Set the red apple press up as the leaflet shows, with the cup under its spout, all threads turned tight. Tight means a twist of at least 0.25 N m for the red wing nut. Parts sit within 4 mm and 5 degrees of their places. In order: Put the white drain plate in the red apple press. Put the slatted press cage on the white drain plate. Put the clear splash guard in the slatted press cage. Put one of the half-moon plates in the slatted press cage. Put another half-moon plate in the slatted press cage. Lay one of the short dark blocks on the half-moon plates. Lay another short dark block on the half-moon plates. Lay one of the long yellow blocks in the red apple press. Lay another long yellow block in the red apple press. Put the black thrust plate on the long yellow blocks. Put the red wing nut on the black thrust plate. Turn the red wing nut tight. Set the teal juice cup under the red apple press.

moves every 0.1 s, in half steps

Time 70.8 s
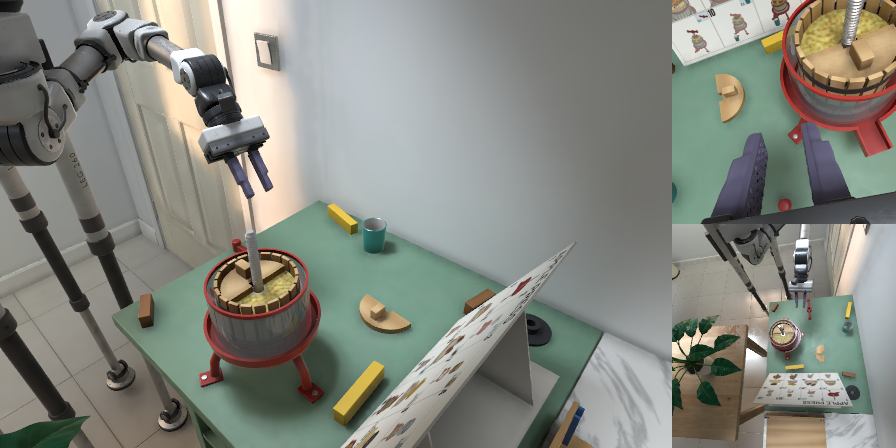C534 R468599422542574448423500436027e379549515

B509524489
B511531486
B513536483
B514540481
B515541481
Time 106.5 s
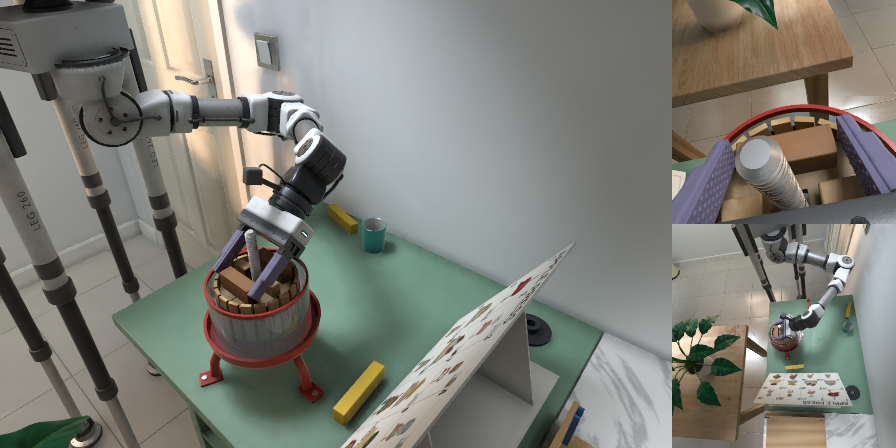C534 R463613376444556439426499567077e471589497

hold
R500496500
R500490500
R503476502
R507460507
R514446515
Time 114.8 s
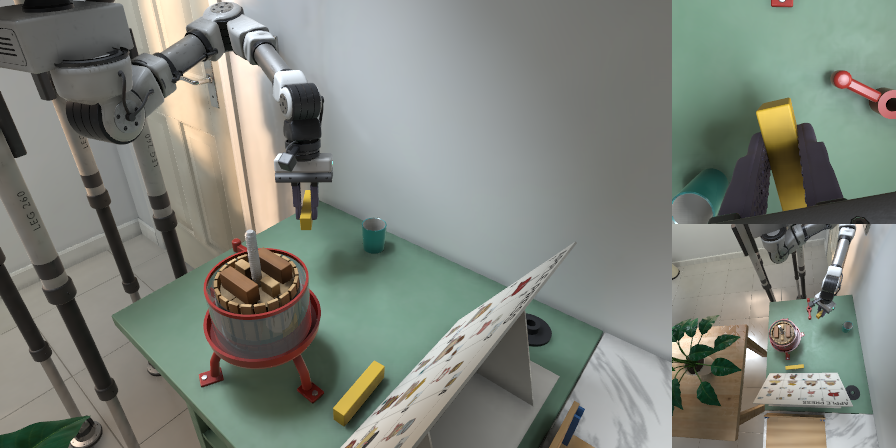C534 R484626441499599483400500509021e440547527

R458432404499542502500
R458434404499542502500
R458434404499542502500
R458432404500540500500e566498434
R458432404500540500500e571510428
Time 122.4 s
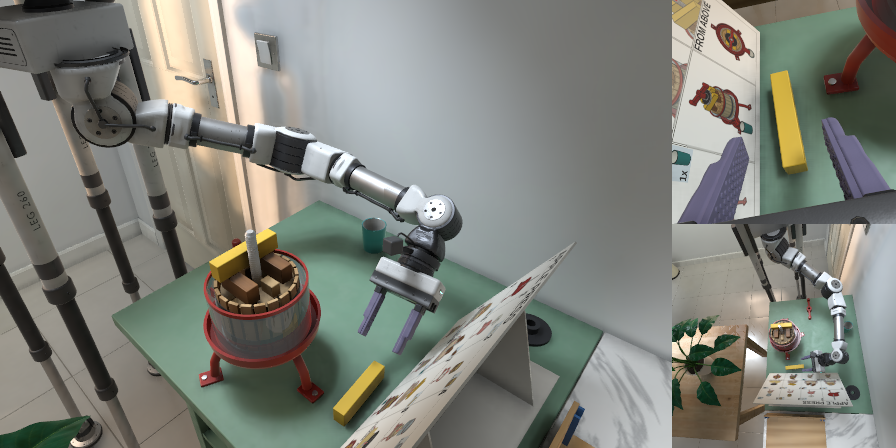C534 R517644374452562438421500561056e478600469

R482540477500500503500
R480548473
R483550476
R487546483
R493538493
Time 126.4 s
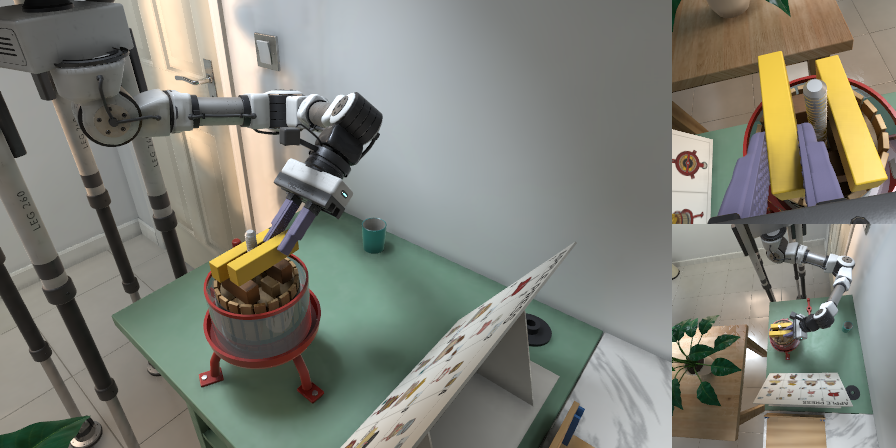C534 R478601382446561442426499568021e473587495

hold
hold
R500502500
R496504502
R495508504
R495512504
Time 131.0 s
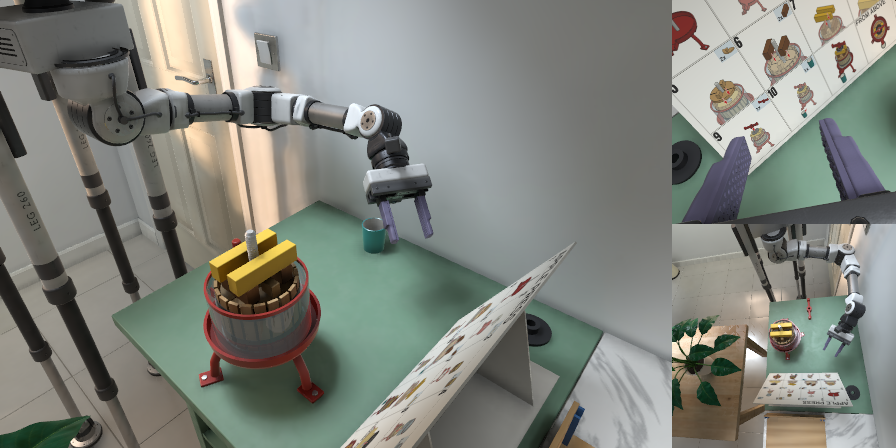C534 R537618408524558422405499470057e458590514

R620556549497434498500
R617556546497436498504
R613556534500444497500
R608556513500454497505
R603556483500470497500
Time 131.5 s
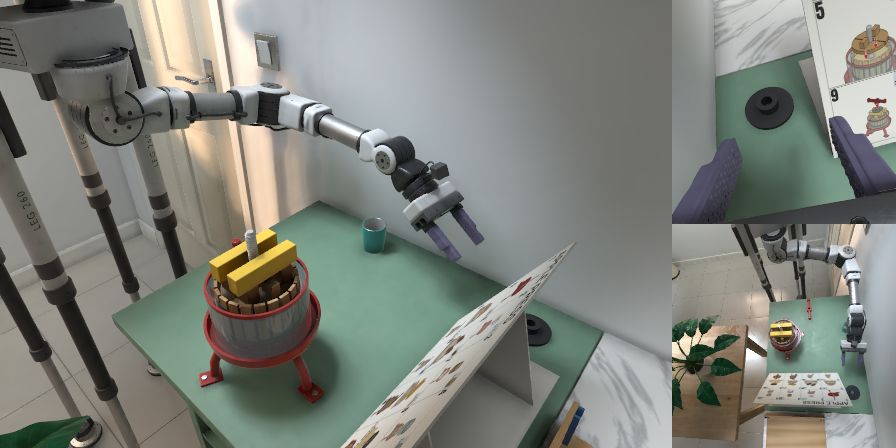C534 R565632417558557441429499430066e462588510

R597556457500484500503
R588552442500492500500
R576544441
R555534453
R536522470
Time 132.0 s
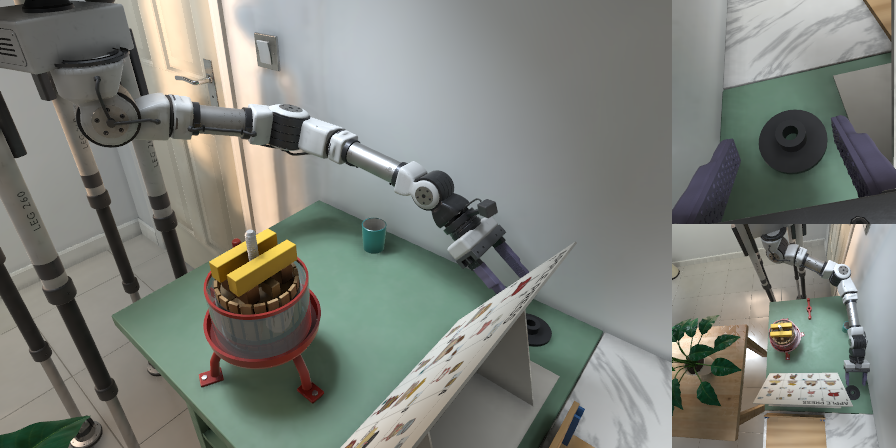C534 R583644406560557444432499426069e474594488

R519510484
R506504492500500500503
hold
hold
hold
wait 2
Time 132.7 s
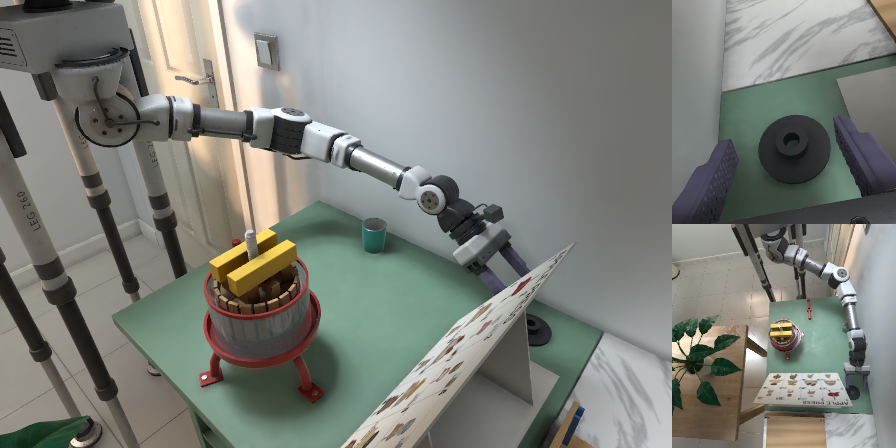C534 R585645404561557444432500426072e475595484

R503506495500500500484
R509514491
R516528484
R522538479
R523548477
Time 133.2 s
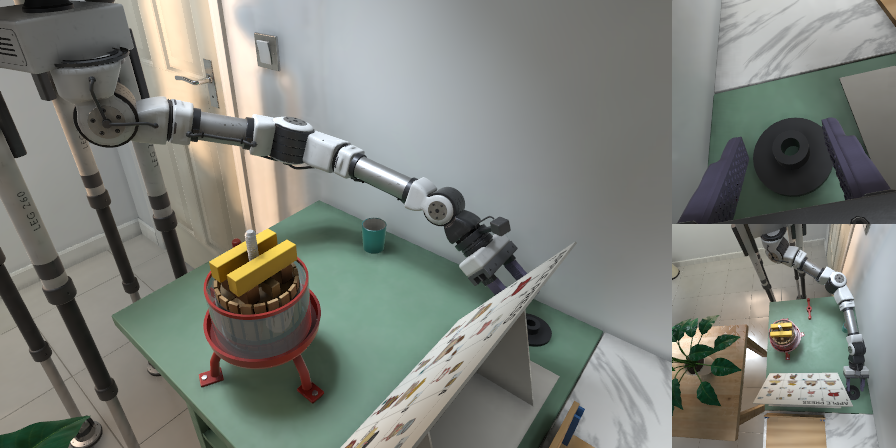C534 R588651400560557444432500426056e477598478

R522550479
R516546484501500498500
R510538490
R504528498
R502516501500500500500
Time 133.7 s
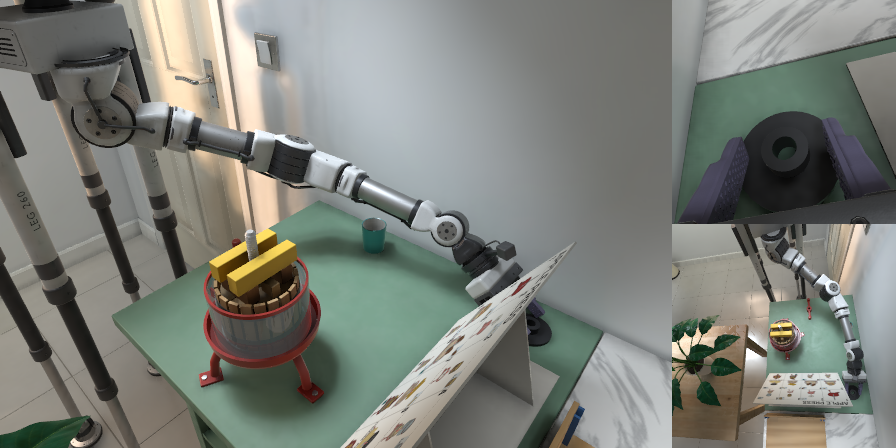C534 R591661398561557444432500427056e477604467

R500508500
hold
hold
R502500501500500500467
hold
R500500500
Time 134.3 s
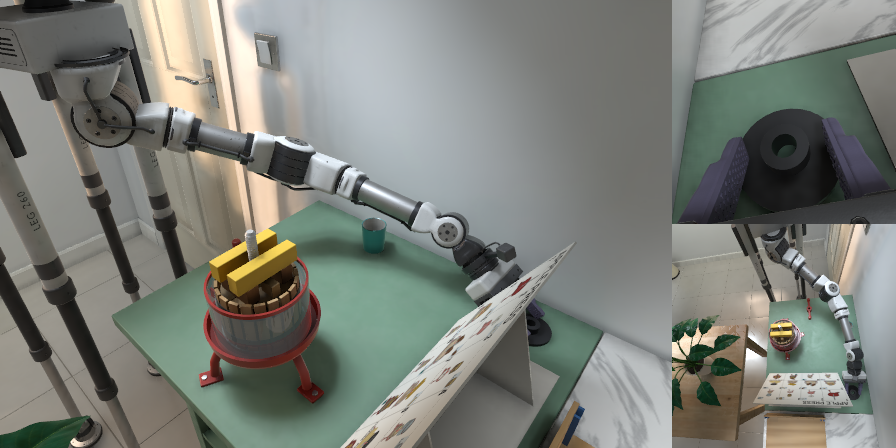C534 R591662397560557444432500427056e477605466

hold
hold
hold
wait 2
R500492500
R499484502
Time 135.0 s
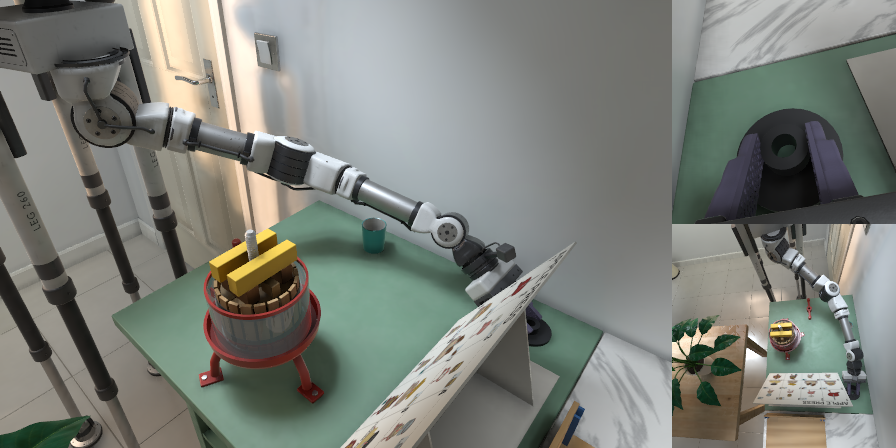C534 R591661397560557444432500427033e477604467

R493472507
R481464516
R462458537
R444460554
R433468563
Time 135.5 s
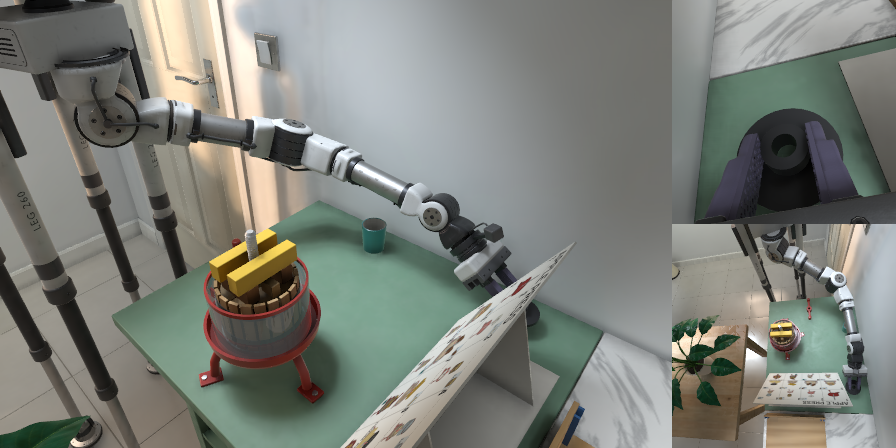C534 R586654402561557445432500426033e475599483

R433474560
R446482548
R465486532
R482494514
hold
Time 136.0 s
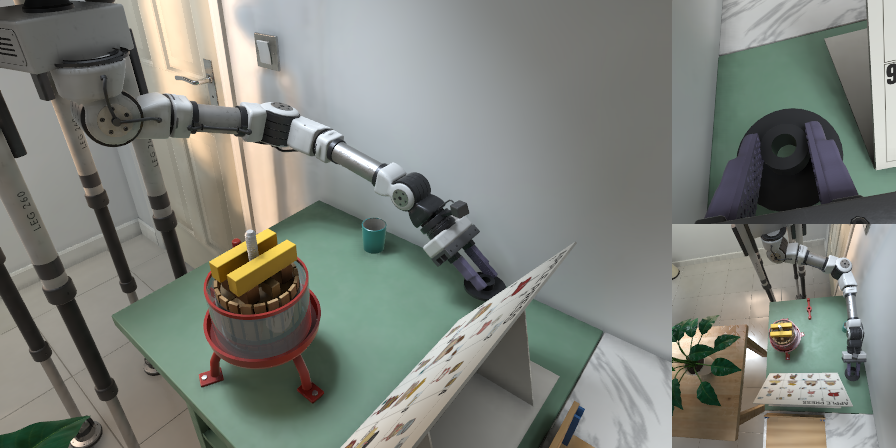C534 R573649414560557444432500427033e467597500

hold
hold
hold
B496498500
B484495501
B468491502
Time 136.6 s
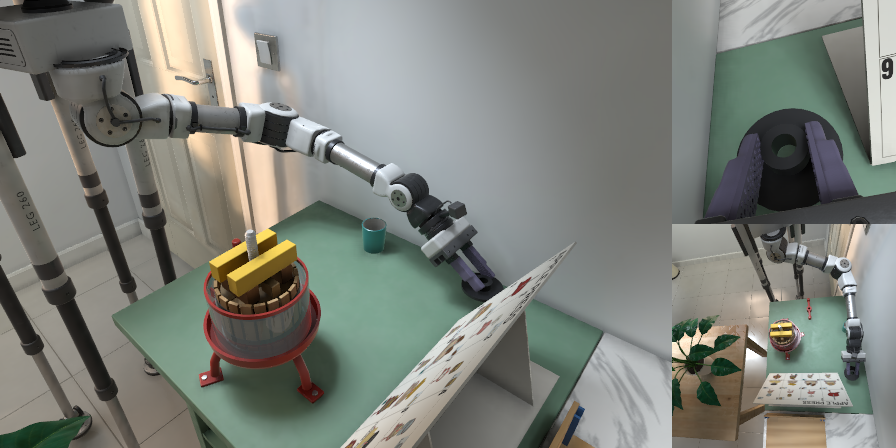C534 R571650414560557444432500427033e465597500

B455487502
B448485502
B449485502
B457488502
B472492501
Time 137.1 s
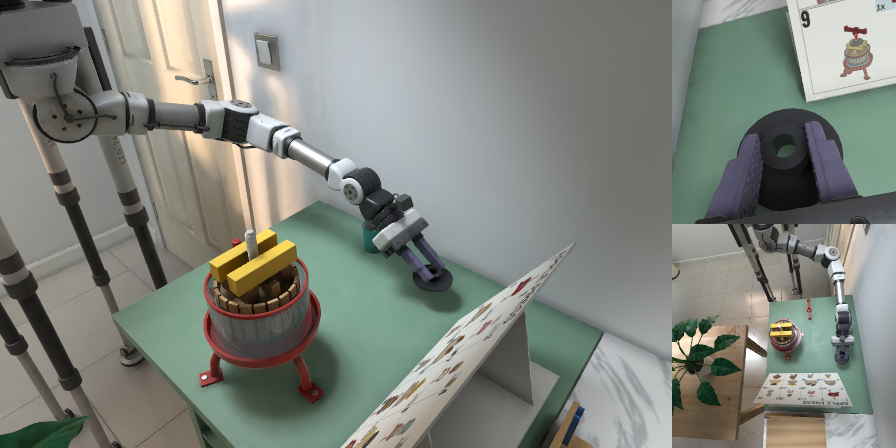C534 R547648422561557445433500426033e441597506

hold
hold
hold
R500498500
hold
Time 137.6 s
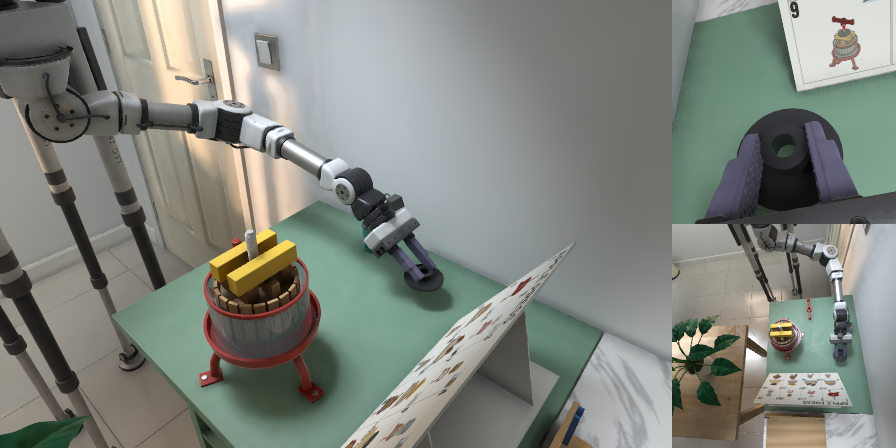C534 R545649422561557445433500426033e438597507

hold
hold
R491488496
R478474489
R459454478
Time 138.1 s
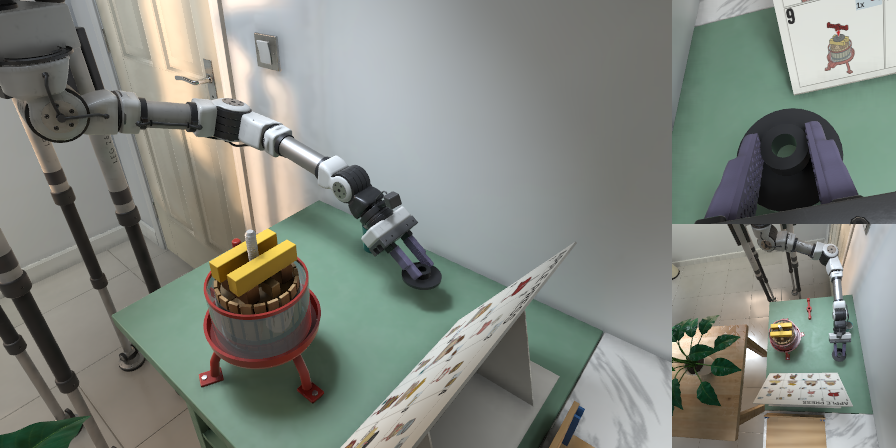C534 R543647421561557445433500426033e437596508

R443440469
R429424462
R423418460
R420412457
R418414456
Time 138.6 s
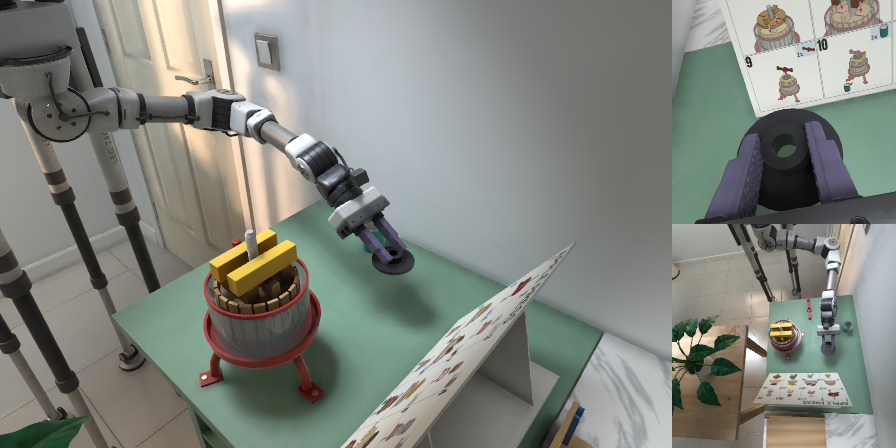C534 R528631413561557445433500426033e434592514

R419414455
R419414455
R419412455e509460501
R418412456
R418414456
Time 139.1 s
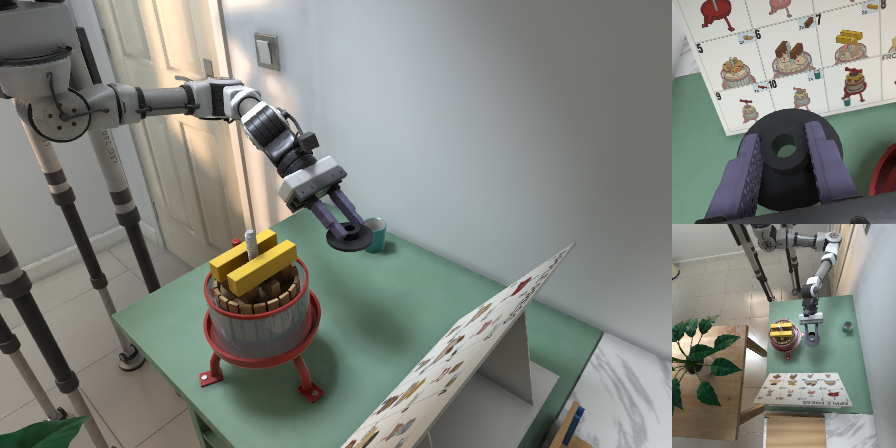C534 R506606401561557445433500426033e435584516

R421416456
R427420460
R435428464
R450446474
R467466481
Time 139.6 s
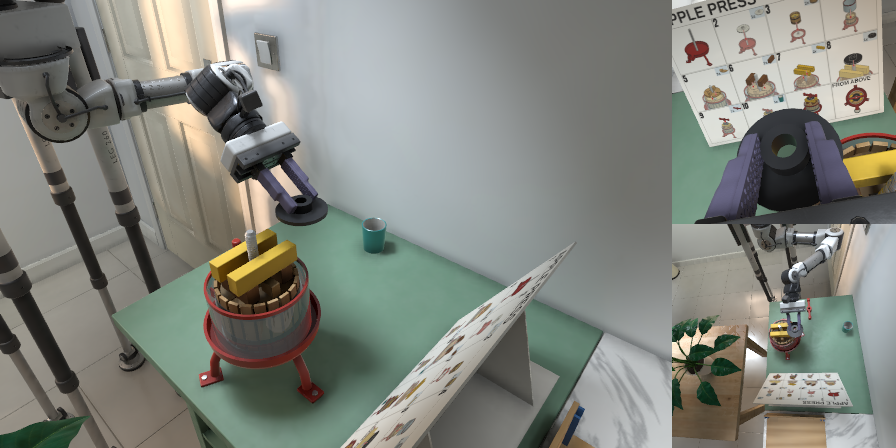C534 R489588392561557445433500426033e439574511

R486484492
hold
R500498500
hold
hold
R492498497
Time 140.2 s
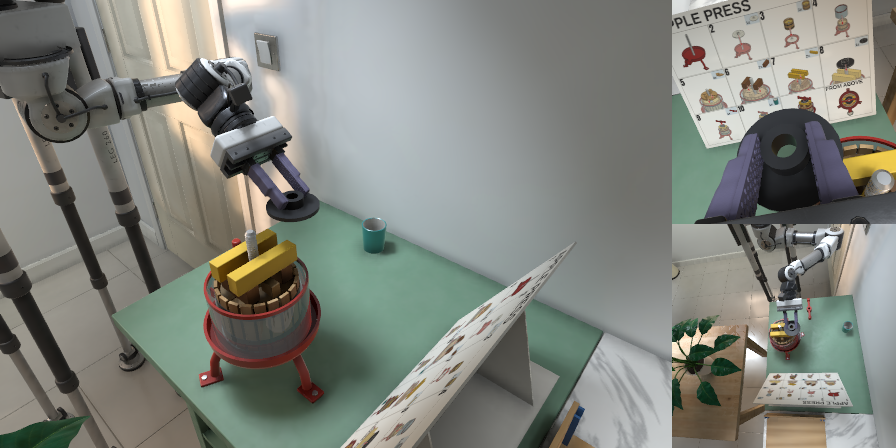C534 R487586391561557445433500426033e440573510

R481498492
R464496482
R451496475e512486479
R445498470e515482476
R445502470
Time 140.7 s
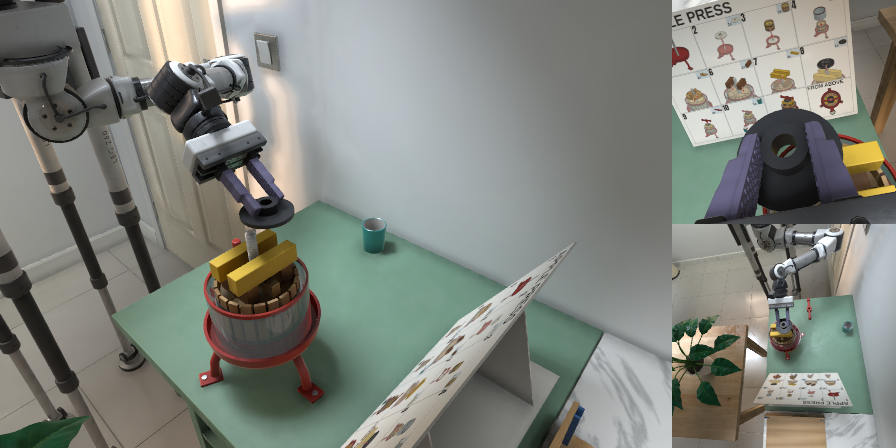C534 R478585386561557445433500426033e442570506

R456508479
R470512486
R485518494
R495520497
R498522499
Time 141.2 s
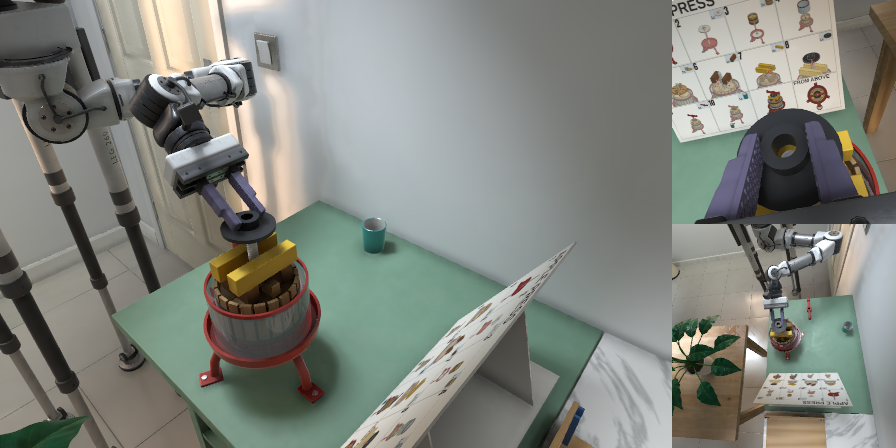C534 R471589383561557445433500426033e444571503

R500522500
R499524502
R500524500
R500524500
R500522500
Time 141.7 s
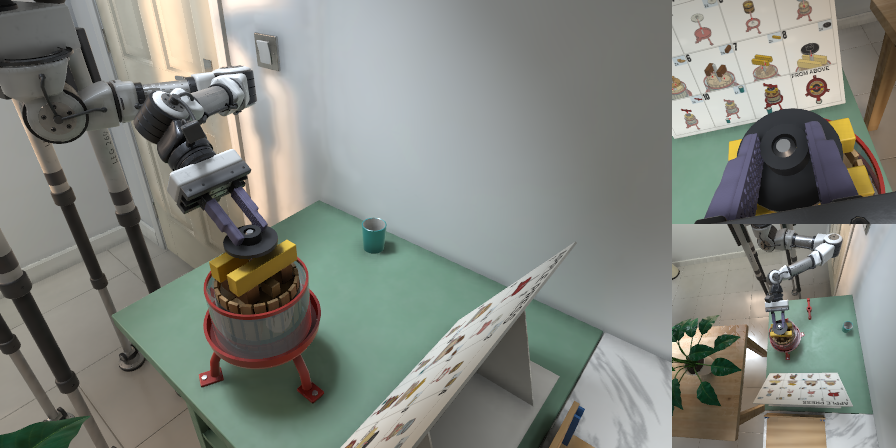C534 R471596382561557445433500426033e444576503

R499520502
R499518502
R500514500
R502508501
hold
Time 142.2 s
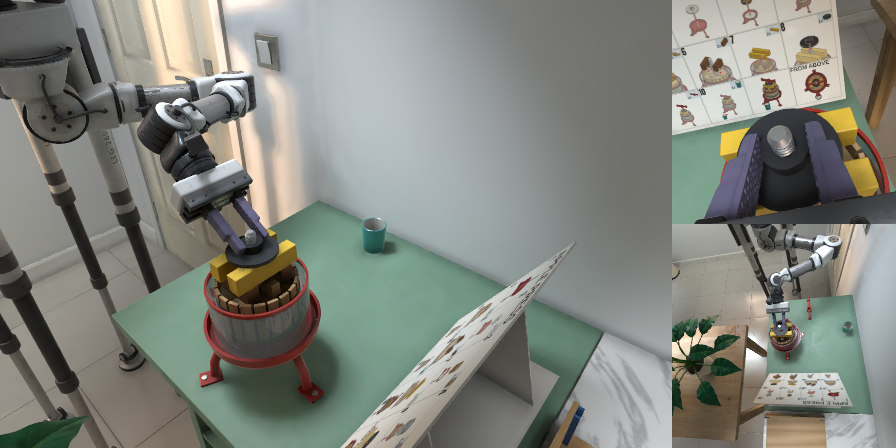C534 R471600382561557445433500426033e444579503

hold
hold
R500500500500500500515
hold
hold
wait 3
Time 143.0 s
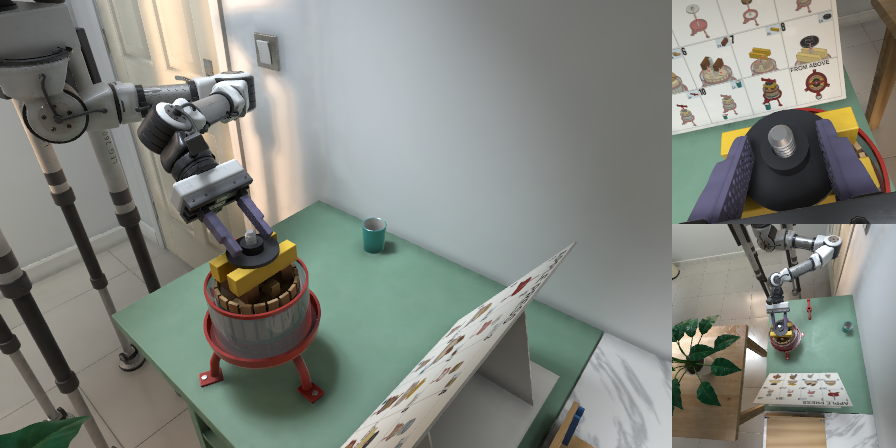C534 R471600383561557445433500426048e444579504

R497498500
R494494505
R486484512
R478470521
R470458525e489468519
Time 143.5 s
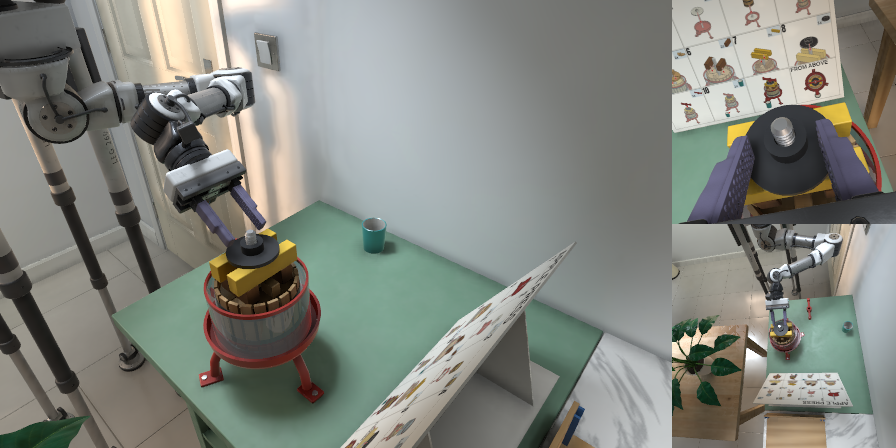C534 R469596385561557445433500426048e443577506

R466454530
R469458530
R477470523
R486482512
hold
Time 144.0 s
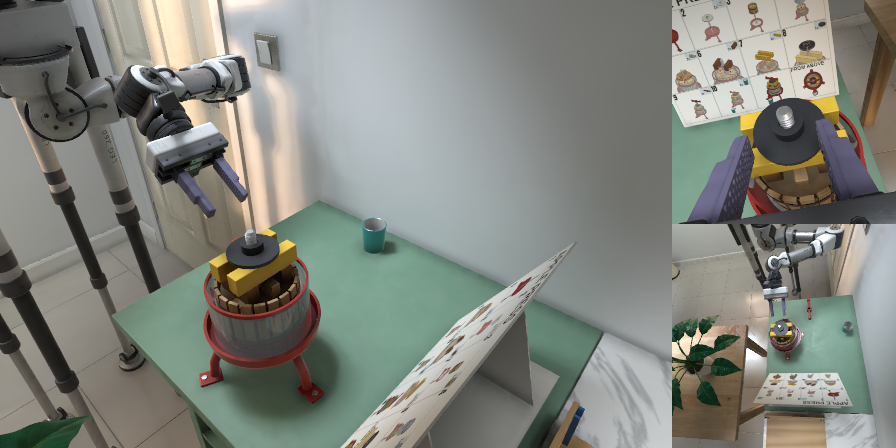C534 R462587391561557444433500426048e440571511

hold
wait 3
R501498498
R503498500
hold
hold
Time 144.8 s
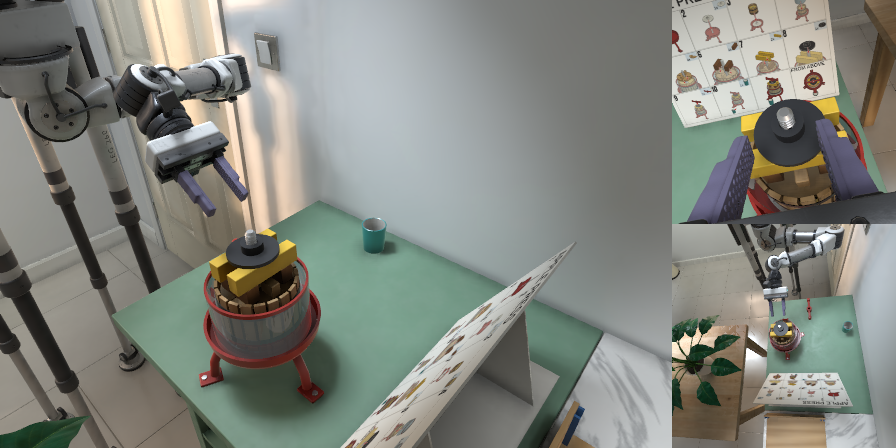C534 R462587391561557445433500426048e440571510

hold
R497512510505500503500
R497526525509500509505
R495548548516500516500
R492566566521500522509
R491582582526498529500
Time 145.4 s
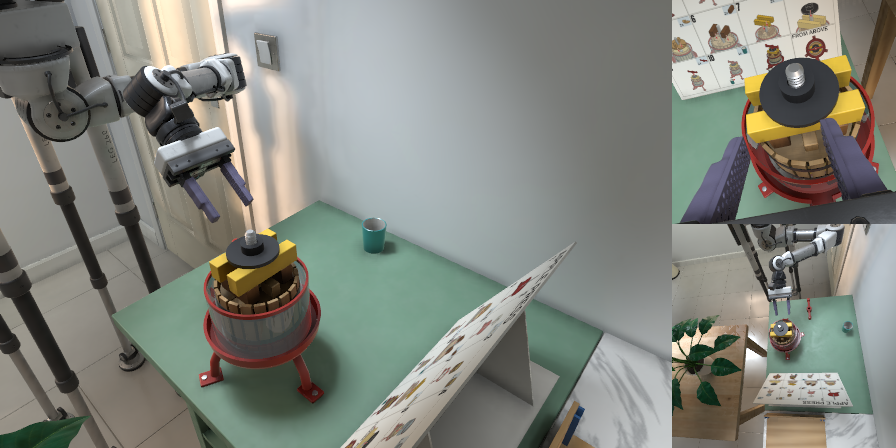C534 R461596399555567450433500426057e435572517

R489590591528498533504
R489592595530498534500
R487592597530498534503
R487592597530498534500
R486592596530500534505
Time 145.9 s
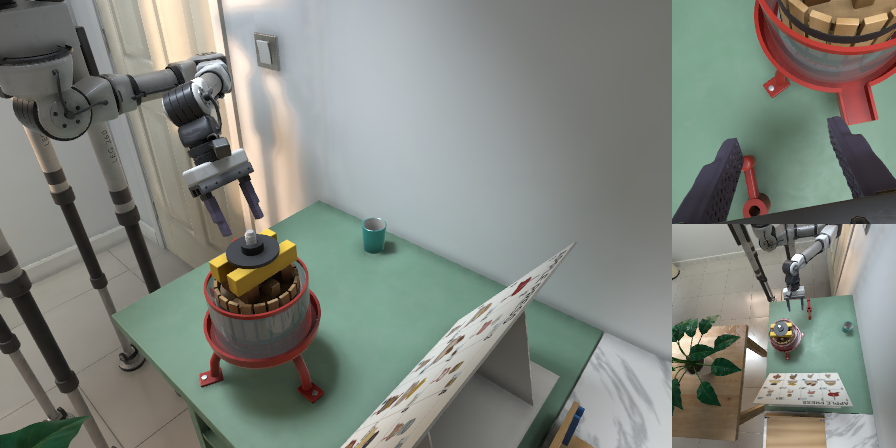C534 R458616420535588469434500425064e424574528

R486590596530500534500
R486588596530498534503
R488580590530498531500
R489570581526498529500
R491552560519500521500
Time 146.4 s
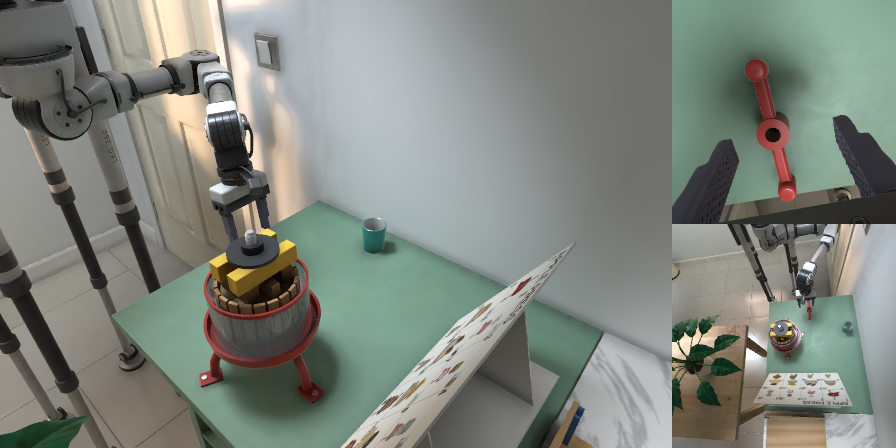C534 R454638444508599492434499425072e418574532

R495534538512500514500
R497516518
hold
hold
R500500500
hold
